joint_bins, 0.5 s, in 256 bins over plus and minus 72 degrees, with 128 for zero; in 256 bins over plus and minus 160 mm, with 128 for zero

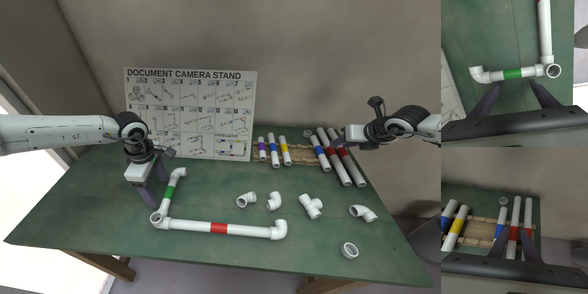R joints 98 79 -116 91 -111 42 39, 550 -545 82, 55 -15 -82, -26 -97 0, 36. L joints 96 25 -117 87 -82 67 -47, 497 134 34, -1 0 -100, -96 27 1, 86. Torso joints 384. Base. Head -10 44. Camera 151 -14 537, 71 -12 -69, -17 -98 0

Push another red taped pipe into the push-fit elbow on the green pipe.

128 128 128 128 128 128 128 72 125 127 127 127 126 125 128 172 128 128 128 128 128 128
